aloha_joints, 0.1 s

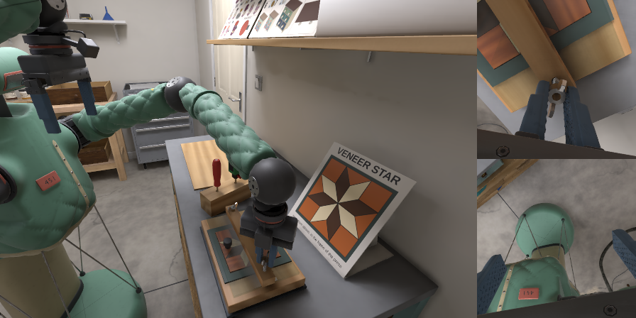R joints 137 54 -86 126 -43 105 -101, 429 -205 410, 0 0 -100, 0 -100 0, 110. L joints 112 -9 -113 60 122 -80 131, 839 -302 113, 0 0 -100, 93 -36 0, 17. Torso joints 523. Camera 783 -668 553, -2 89 -45, 100 2 0
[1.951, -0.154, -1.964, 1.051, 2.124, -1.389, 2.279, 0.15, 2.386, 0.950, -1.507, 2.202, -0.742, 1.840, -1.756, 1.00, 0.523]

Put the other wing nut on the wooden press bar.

[1.949, -0.158, -1.977, 1.053, 2.131, -1.377, 2.278, 0.00, 2.384, 0.950, -1.507, 2.205, -0.744, 1.838, -1.756, 1.00, 0.525]
